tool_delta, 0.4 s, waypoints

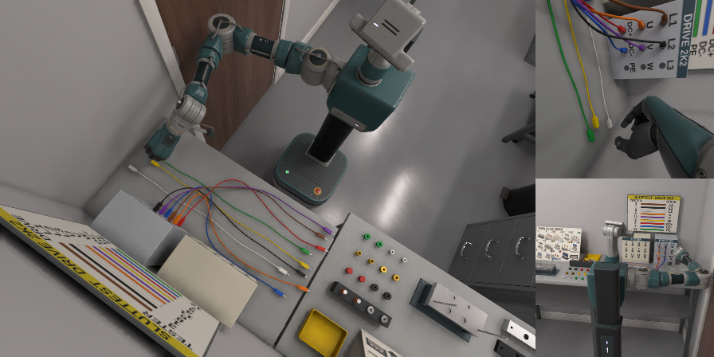R -329 905 371, -66 74 16, -25 -1 -97, 9, tips 15 30 124, 15 64 126, 7 44 75, -10 40 66, -22 39 60. Base. Camera 1003, 6 95 29, 100 -6 0

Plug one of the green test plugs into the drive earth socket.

R524489570523500526499t500500500i500499500m500500500r500500500l500500500 B500500500
